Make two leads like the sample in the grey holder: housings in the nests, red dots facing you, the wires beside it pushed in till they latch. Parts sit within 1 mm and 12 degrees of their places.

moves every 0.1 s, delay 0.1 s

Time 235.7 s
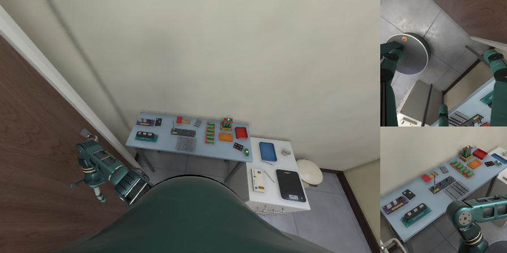C555 R397686292500600500499500600148t500416653i573542653m427542653e453626274 E500555

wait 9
R500501501
R500504508502497499500t500506500i495497500m505497500
R500507516505493498500t500512500i490494500m510494500
R501509524507490497500t500511500i490494500m510494500
R504510528509488496500t500509500i491495500m509495500
R507508530509486496500t500506500i491495500m509495500
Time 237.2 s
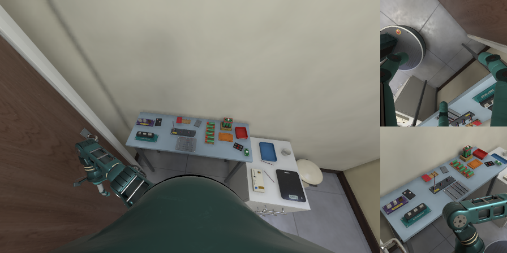C555 R398689300503600508488492599128t500428653i562536653m438536653e448620278 E500555

R509505530509485496500t500505500i491495500m509495500
R511501529509484495500t500505500i491495500m509495500
R512499528508484495500t500507500i491495500m509495500
R512497528507484495500t500508500i491495500m509495500
R513496528507485494500t500508500i490494500m510494500
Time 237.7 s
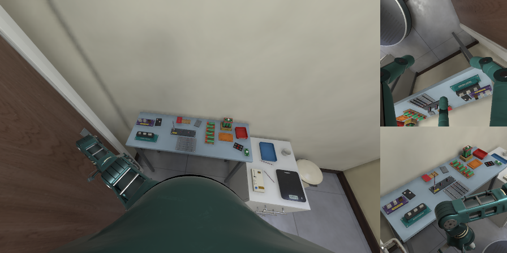C555 R403690316506597525459480589101t500438653i549528653m451528653e444613282 E500555

R514495528507485494500t500508500i490494499m510494499
R514495528507484494500t500508500i490494494m510494494
R514495528507484493500t500508500i489494489m511494489
R514495529507485493500t500509499i489494485m511494485
R513495530507485493500t500512493i490494489m510494489
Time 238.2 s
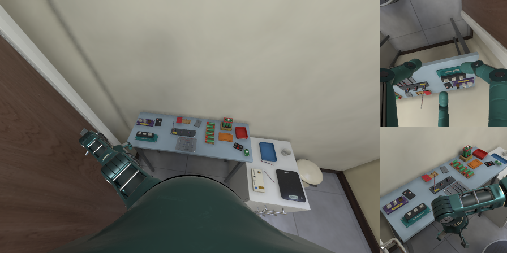C555 R411688332508592539432476570066t500450653i532519645m468519645e445611285 E500555

R512496530507485493500t500512489i491495494m509495494
R512495529507484493500t500511487i491495499m509495499
R512495529506484493500t500512490i490494500m510494500
R512496529506485493500t500509494i496497500m504497500
R511495530506485493500t500507498i496498500m504498500
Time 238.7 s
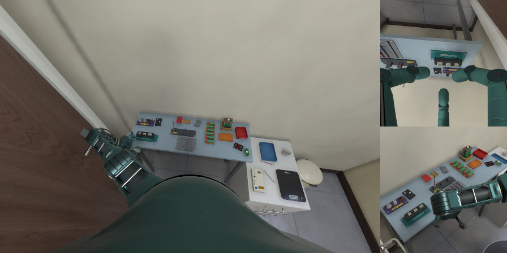C555 R417685349506586551413480544031t500470638i518510637m482510637e447611288 E500555

R511495530506485493500t500505500
R512495531506485493500t500504500i498499500m502499500
R512495530506485492500t500506500
R511494530506485492500t500506500
R511494530506485492500t500503500
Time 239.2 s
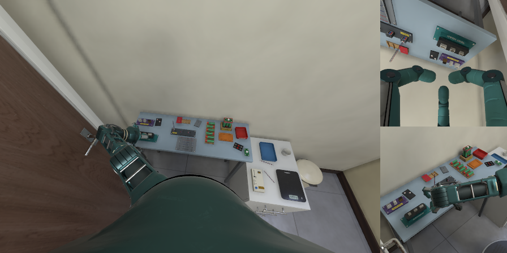C555 R423682366501579561402490515021t500479637i515509637m485509637e450611291 E500555

R512495530506484492500t500503498i495497497m505497497
R511495529506484492500t500502500i499500500m501500500
R511495528505485493500
R510495525505487493500i502501501m498501501
R509495522504489494500
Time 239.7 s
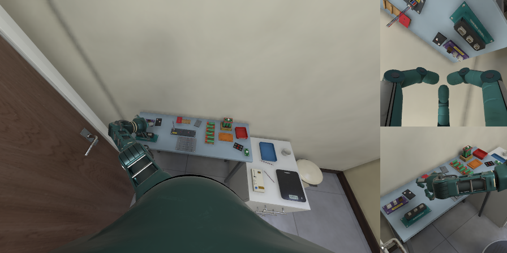C555 R429679382493574567401504486016t500483637i514508636m486508636e456613295 E500555

R506496518503491496500
R505497513503493497500
R503498507
R501499502501499499500
hold
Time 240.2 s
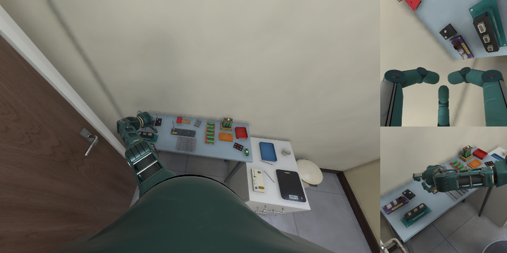C555 R432678389489571570404511474018t500483637i515508636m485509636e459613296 E500555

R500500499
hold
hold
hold
R501500501
B500500502
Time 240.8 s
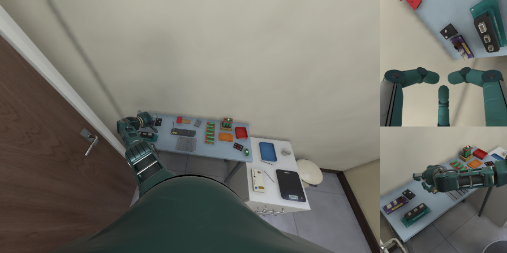C555 R432678389489571570404512474018t500483637i515509636m485509636e459614296 E500555

R502500501 B500500503
R502500500500501500500 B500500504
R503500501 B500500505
R504499502 B500500507
R506500502500501500500 B500500508
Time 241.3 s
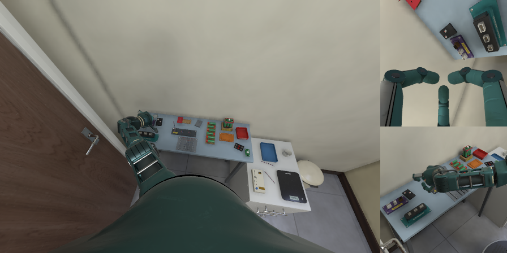C555 R433678390490571570404512474018t500483637i515509636m485509636e459614297 E500555

R507500502 B500500509
R509500504500502500500 B500500509
R511500504500502500500 B500500510
R512500505500502500500 B500500511
R512501504500502500500 B500500513
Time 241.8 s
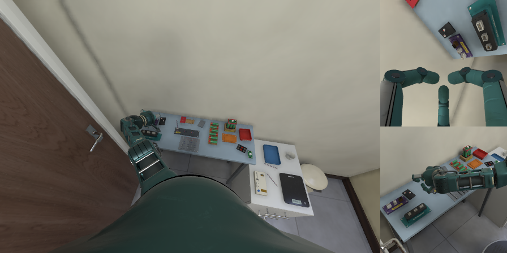C555 R438678392492571570403512477018t500483637i515509636m485509636e461615297 E500555

R513499505500502500500 B500500514
R515500505500503500500 B500500515
R516499506500503500500 B500500515
R518499506500503500500 B500500516
R520500506500503500500 B500500517
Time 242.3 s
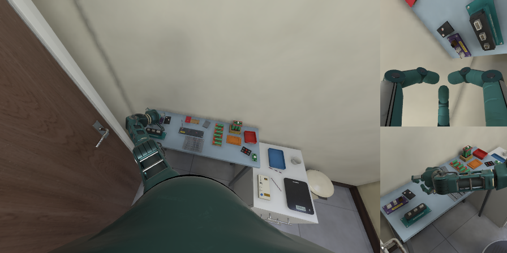C555 R446677395495571570402512482018t500483637i515509636m485509636e465616299 E500555

R520500505500503500500 B500500518
R521500505500504500500 B500500519
R522500506500504500500 B500500519
R523500506501504500500 B500500520
R524500506500504500500 B500500521
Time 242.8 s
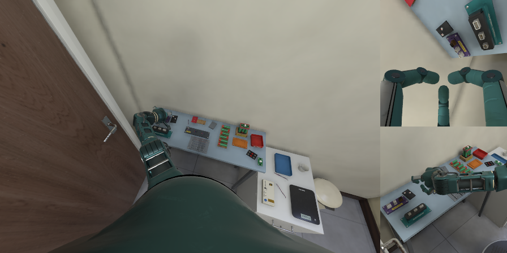C555 R457677398500571570401511488018t500483637i515509636m485509636e470618300 E500555

R525500505500504500500 B500500522
R526499505500504500500 B500500522
R527500505500505500500 B500500522
R528500505500505500500 B500500523
R528500505500505500500 B500500523
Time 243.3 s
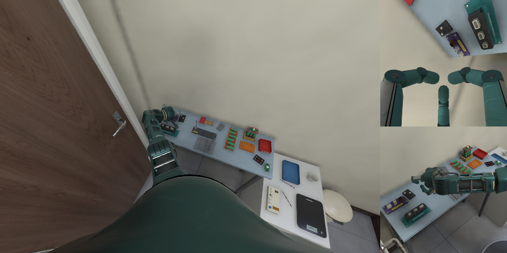C555 R471677401505571570401511496018t500483637i515509636m485509636e476619302 E500555

R529501504500505500500 B500500524
R529499503500505500500 B500500524
R530500502500505499500 B500500525
R531500502500505499500 B500500524
R531500502500505500500 B500500525
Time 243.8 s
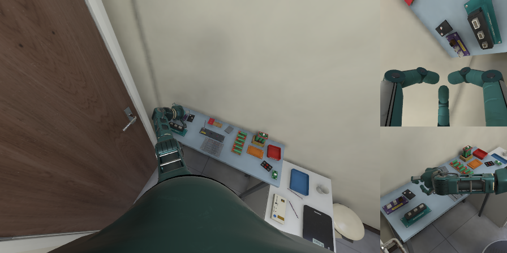C555 R488678403512571569401512505018t500483637i515509636m485509636e482620303 E500555

R532500502500505500500 B500500525
R531500501500505500500 B500500525
R532500500500505500500 B500500525
R532500499500505500500 B500500525
R532500499500505500500 B500500525
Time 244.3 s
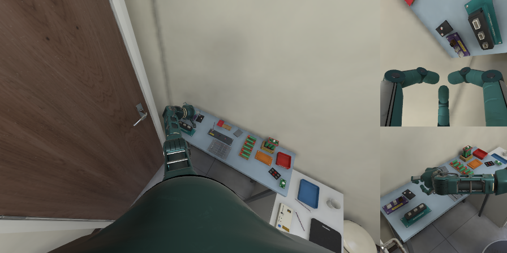C555 R505678403518571568402511515018t500483637i515509636m485509636e489621304 E500555

R532500498500505500500 B500500525
R532500497500506500500 B500500525
R531500497500506500500 B500500525
R531499497500505500500 B500500524
R532500496500505499500 B500500524
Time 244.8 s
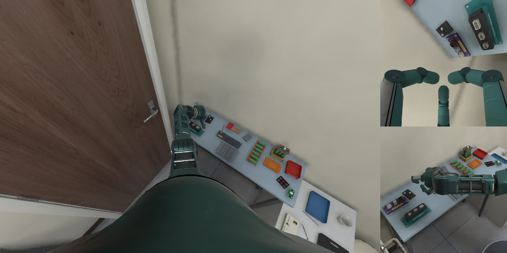C555 R523678402525571566404511524018t500483637i515509636m485509636e496621305 E500555

R532500494500505499500 B500500523
R530499494501505500500 B500500523
R529500494500505500500 B500500523
R528500494500505500500 B500500523
R528499494500505500500 B500500522
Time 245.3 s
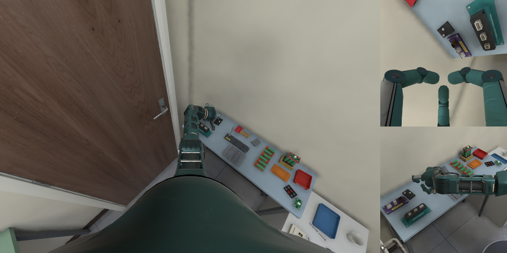C555 R540678399531571563406512533018t500483637i515509636m485509636e503621305 E500555

R528500493500505500500 B500500520
R528500493500505500500 B500500520
R526500493500504500500 B500500520
R524499493500504500500 B500500519
R524500492500504500500 B500500518
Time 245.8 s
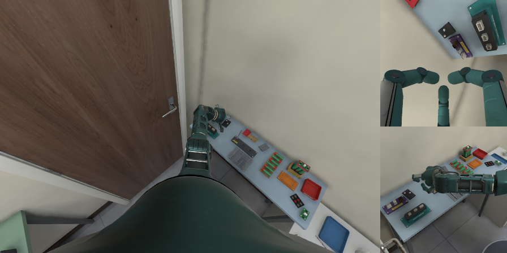C555 R554677395536571560409511541018t500483637i515509636m485509636e509621305 E500555

R523500492500504500500 B500500517
R521500492500504500500 B500500517
R521500492500504499500 B500500516
R520500492500504499500 B500500515
R519500492500503500500 B500500513
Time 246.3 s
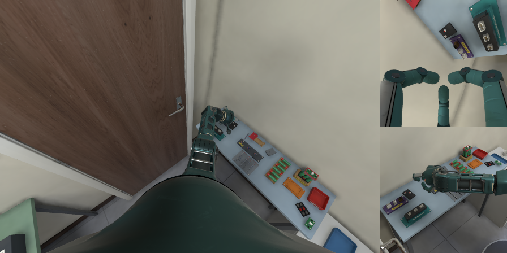C555 R567678391541571558413512548018t500483637i515509636m485509636e514620304 E500555

R518500493500503500500 B500500512
R517500493500503500500 B500500512
R514499494500503500500 B500500511
R513500494 B500500510
R512500494500502500500 B500500509
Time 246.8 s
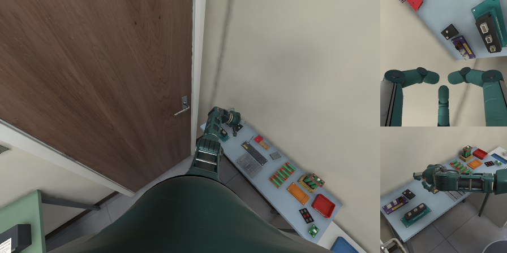C555 R576678387544571555416511552018t500483637i515509636m485509636e518620304 E500555

R511500494500502500500 B500500508
R510500495500502500500 B500500507
R510500496500502500500 B500500505
R508499496500502500500 B500500504
R506499497 B500500503
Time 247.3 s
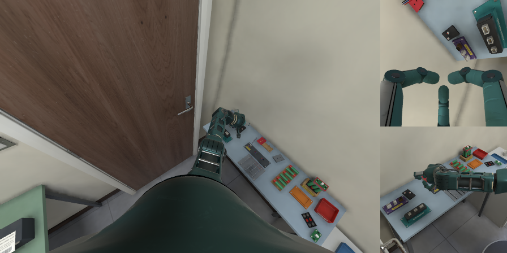C555 R582678385546571554417511555018t500483637i515509636m485509636e521620303 E500555

R505500497500501500500
R501500499
R490500504500498500500
R485500506500497500500 B501500499
R489500503 B502500498
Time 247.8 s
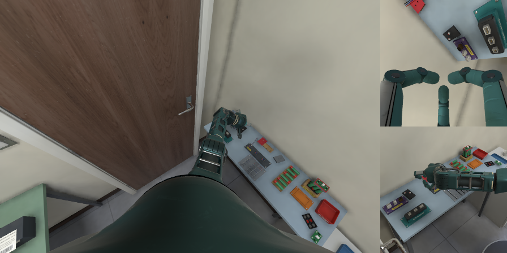C555 R581677384546571554417511555018t500483637i515509636m485509636e521620303 E500555

R496500500 B503500497
R499501497 B504500496
R499501496500499500500 B504500495
R497500496 B505500495
R496500496 B506500494
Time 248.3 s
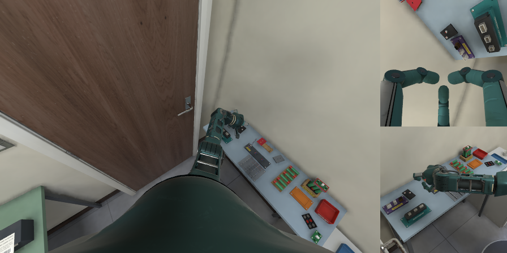C555 R578678384544571555416511553018t500483637i515509636m485509636e519623300 E500555

R494500496500499500500 B507500493
R493500496 B508500493
R492500496500499500500 B508500492
R492500496500498500500 B509500491
R491501494500498500500 B510500490
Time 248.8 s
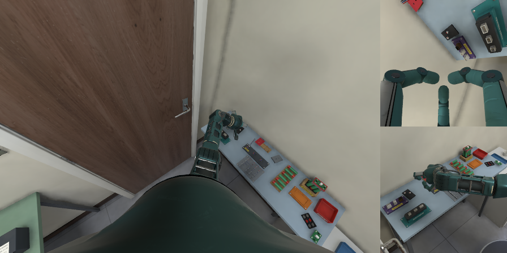C555 R575678382544571555415511552018t500483637i515509636m485509636e517628296 E500555

R491500493500498500500 B511500490
R490500493500498500500 B511500489
R489500494500498500500 B511500489
R488500493500498500500 B512500488
R487500492500498500500 B513500487
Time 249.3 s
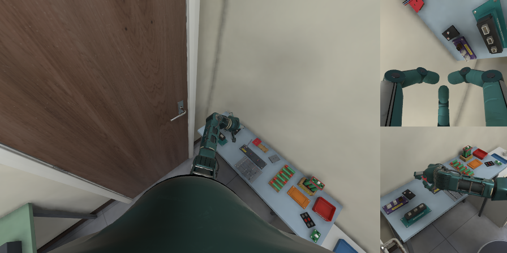C555 R570678378542571557414511549018t500483637i515509636m485509636e514632291 E500555

R487500492500498500500 B514500487
R487500492500497500500 B514500487
R486501492500497500500 B514500486
R486500491500497500500 B515500485
R486499490500497500500 B516500485
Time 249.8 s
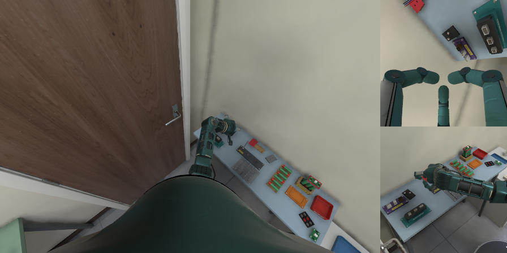C555 R562678374539571559411511544018t500483637i515509636m485509636e510638283 E500555

R485500490500497500500 B516500484
R484501490500497500500 B516500484
R484501490500497500500 B516500484
R484500489500497500500 B517500484
R484500488500497500500 B517500483
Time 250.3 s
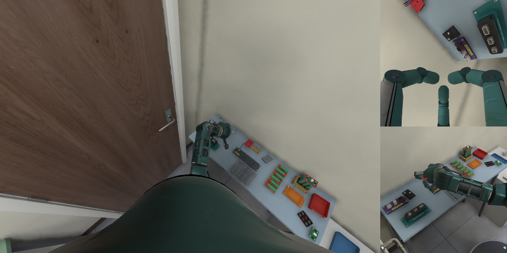C555 R553678368535571561409511539018t500483637i515509636m485509636e506642274 E500555

R484500489500497500500 B517500483
R484500489500497500500 B517500483
R484500488500497500500 B518500483
R484501487500496500500 B518500482
R484500487500496500500 B517500482
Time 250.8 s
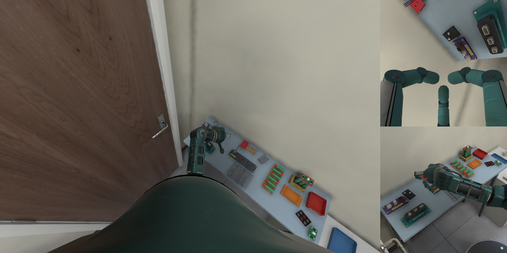C555 R544677361532571563407512534018t500483637i515509636m485509636e503645266 E500555

R484500488500497500500 B517500483
R484500487500497500500 B518500483
R483500487500496500500 B518500483
R484500488500496500500 B517499483
R485500488500497500500 B517499483
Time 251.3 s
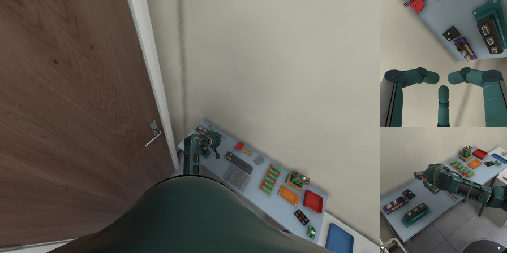C555 R535677354527571565405512527018t500483637i515509636m485509636e502647256 E500555

R485500487500497500500 B517500484
R484500487500496500500 B516500486
R485500487500496500500 B516500485
R486500486500497501500 B516499484
R487500487500497501500 B515499484
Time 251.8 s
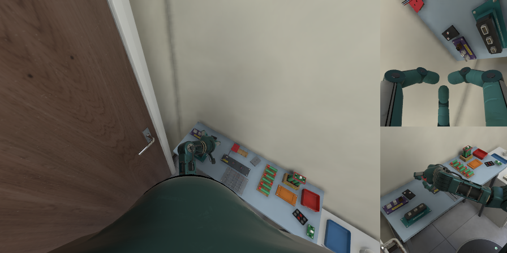C555 R527677347523571567403512521018t500483637i515509636m485509636e501648248 E500555

R487500489500497500500 B515500486
R487500488500497500500 B515500488
R487500488500497500500 B514500487
R488500488500497500500 B513500486
R490500488500497500500 B513500487
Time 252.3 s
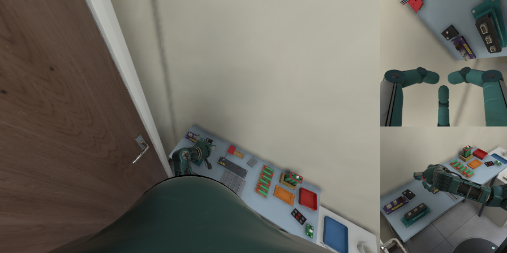C555 R520677341520571568402512516018t500483637i515509636m485509636e502648240 E500555

R490500489500497500500 B513500488
R490501490500497500500 B512500489
R490500491 B511500489
R491500491500498500500 B511500489
R492500491500497500500 B510500490
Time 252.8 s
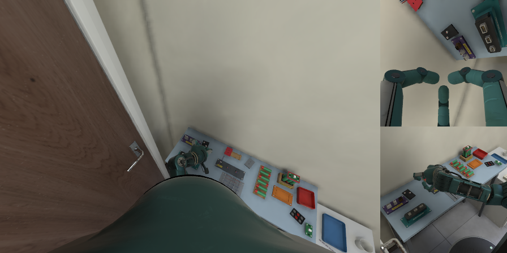C555 R514677335517571569401512512018t500483637i515509636m485509636e504648234 E500555

R492500491 B509500491
R492500492500498500500 B508500492
R493500493500498500500 B508500493
R494500494500498501500 B507500494
R494500495 B506500494
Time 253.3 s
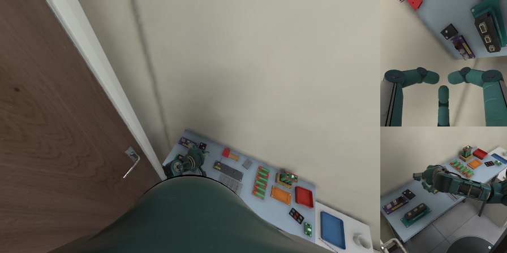C555 R510678331514571569401512508018t500483637i515509636m485509636e505647230 E500555

R495500495500499500500 B505500495
R496500495500498500500 B505500496
R496500496 B504500497
R496500497 B503500497
hold
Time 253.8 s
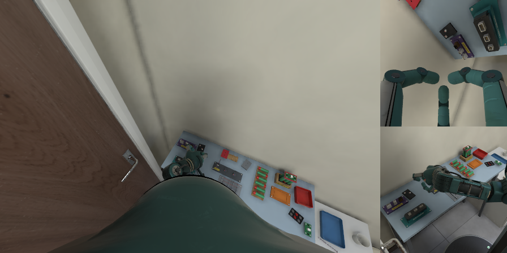C555 R507678329511571570401511505018t500483637i515509636m485509636e507647228 E500555

R498500499500499500500 B501500499
hold
hold
hold
hold
R500499500e500504501
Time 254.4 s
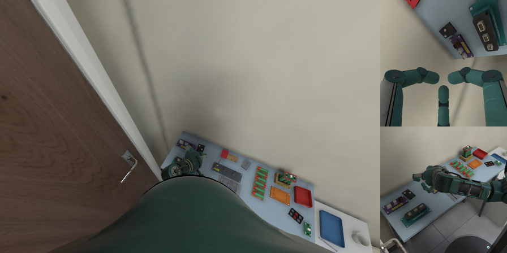C555 R506678328511571570401511504018t500483637i515509636m485509636e507647228 E500555

Re500508501
Re499512502
Re499515503
Re499518504
Re498519505
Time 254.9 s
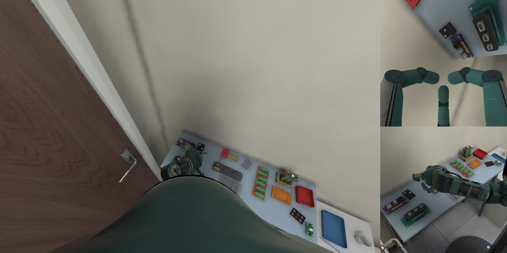C555 R506672328511571570401511504018t500483637i515509636m485509636e507648229 E500555

Re498520506
Re497521507
Re497522508
Re497522508
Re497520508
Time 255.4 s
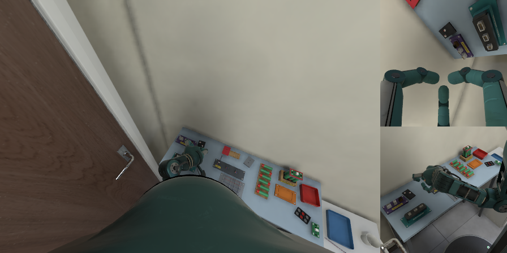C555 R506662328511571570401511504018t500483637i515509636m485509636e506647231 E500555

Re497518508
Re497515507
R500501500e498512506
Re498508504
hold
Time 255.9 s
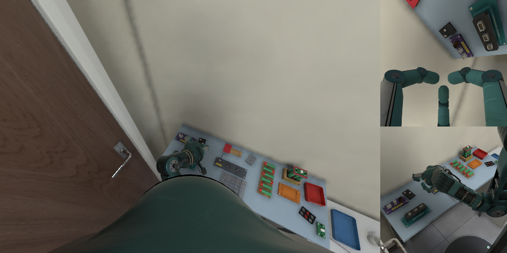C555 R506653328511571570401511504018t500483637i515509636m485509636e504648236 E500555

hold
hold
hold
E493500
E470500
E438500
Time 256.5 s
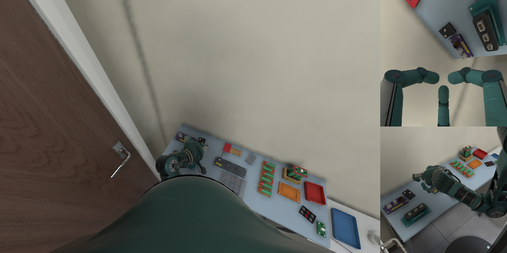C555 R503653328508571570401511501018t500483637i515509636m485509636e504648236 E498555

E407500
E392500
E397500
E422500
hold
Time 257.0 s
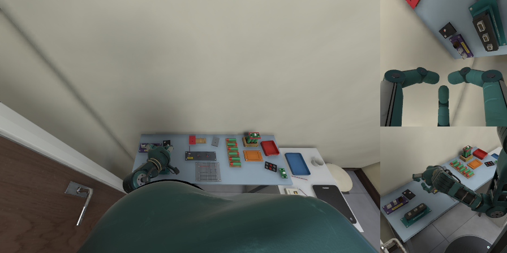C555 R456653317474571566413511453018t500483637i515509636m485509636e500648236 E469555

hold
hold
hold
hold
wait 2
R497507508496499498500
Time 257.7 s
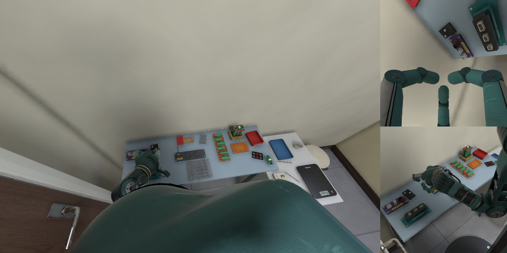C555 R450653314469571564416511447018t500483637i515509636m485509636e500648236 E465555

R493515516492498495500
R490523523489498492500
R489527527487497490500
R489528530485496490500
R489528531484496490500
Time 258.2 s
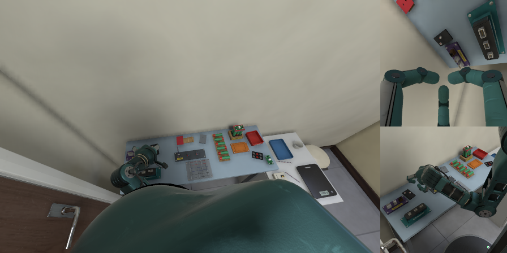C555 R446664324477585548420511441018t500483637i515509636m485509636e486647248 E465555

R490528530484496490500
R491528530484496491500
R492527530484495491500
R492525528485495491500
R493522524487496492500
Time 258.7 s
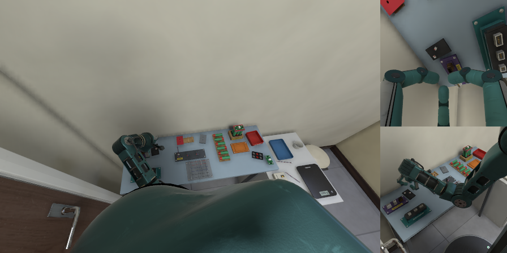C555 R441680340490598518427506432018t500483637i515509636m485509636e472640269 E465555

R495519520489497494500
R497514515491497495500
R498510510493498496500
R500506505
hold
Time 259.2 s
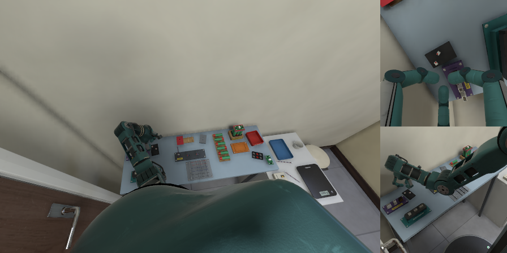C555 R439688348500600500431500428018t500483637i515509636m485509636e465632281 E465555

R500500500
hold
R500501500
R504511501
R508522503500501500500
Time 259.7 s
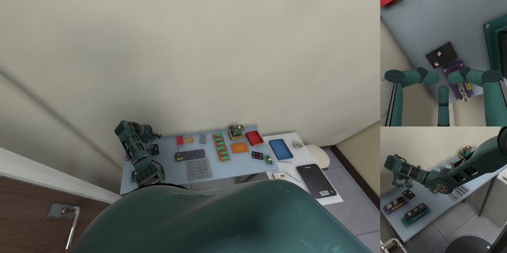C555 R439689348500600500431500428018t500483637i515509636m485509636e465632281 E465555

R511528504
R511529504500501500500
R510526502
R507520501500501500500
R503511500
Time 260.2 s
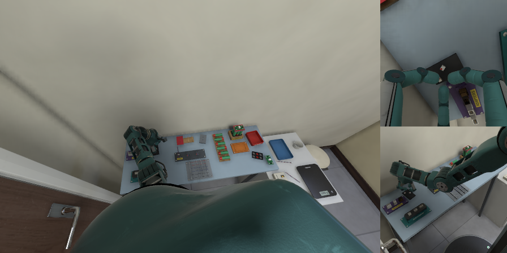C555 R444702350500600500430500429018t500483637i515509636m485509636e467632283 E465555

hold
R500500500
hold
hold
R504508505
R506515509
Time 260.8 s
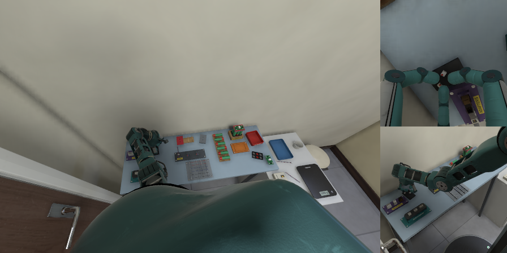C555 R445706351500600500429500429018t500483637i515509636m485509636e466631284 E465555

R504515507
R500511501
R499506499
hold
hold
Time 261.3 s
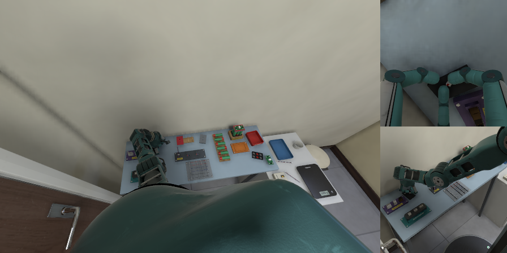C555 R446711352500600500429500429018t500483637i515509636m485509636e465628288 E465555

hold
hold
hold
R499500500501497500500
R499500501501495501500
R500501501500496501500
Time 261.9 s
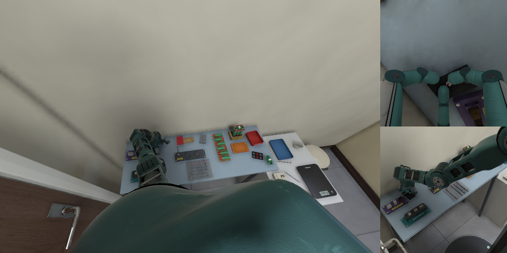C555 R446711352500600500431500427018t500483637i515509636m485508636e466629286 E465555

R500501501
R500501500
hold
hold
R500499500
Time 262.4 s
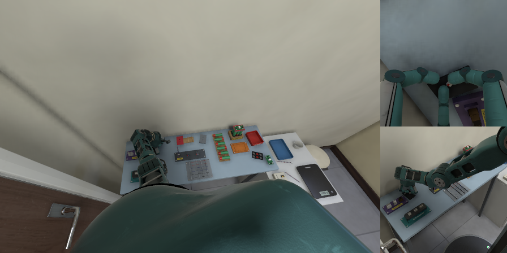C555 R446711352499600500433500426017t500483637i515509636m485508636e466629286 E465555

R499491500500498499500
R499483500500495500500
R498483499500490500500
R498485499500485500500
R496487498499482500500
